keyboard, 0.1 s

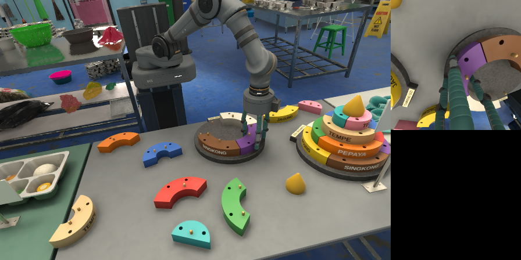R 174 536 670, -1 100 1, -90 0 -44, 67. Base. Camera 582, -6 57 82, 99 10 0

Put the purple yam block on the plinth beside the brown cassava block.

> x9
